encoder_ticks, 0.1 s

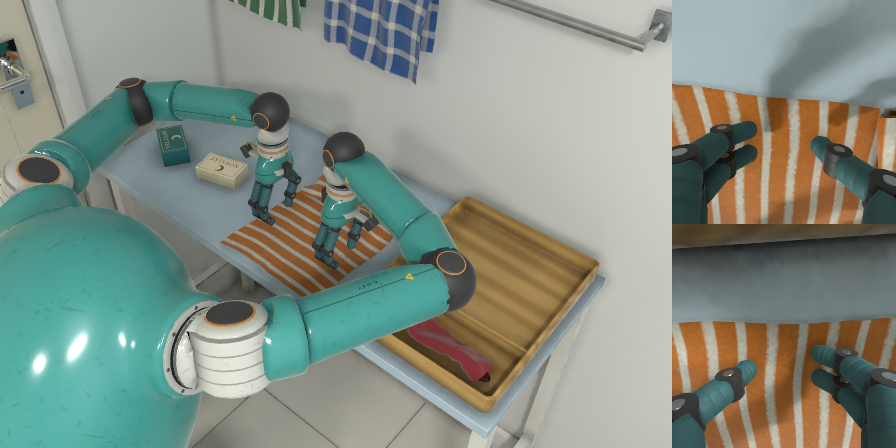R joints 107 53 -62 105 -91 98 77, 493 -87 29, -2 0 -100, -100 1 2, 46, tips 0 -32 146, 12 31 147, -12 31 147. L joints 106 53 -60 105 -93 99 76, 499 89 33, 0 -1 -100, 100 1 0, 46, tips 0 32 146, 12 -31 147, -12 -31 147. Torso joints 308. Base. Camera -224 -683 966, 56 47 -68, 65 -76 1
3269,2649,1345,3248,1008,3164,2920,46,0,-32,146,12,31,147,-12,31,147,3256,2649,1369,3248,994,3174,2915,46,0,32,146,12,-31,147,-12,-31,147,308,0,0,2048

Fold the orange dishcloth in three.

3268,2648,1344,3248,1007,3163,2920,46,0,-33,146,12,31,147,-12,31,147,3252,2645,1364,3249,991,3174,2904,46,0,32,146,12,-30,147,-12,-31,147,308,0,0,2048
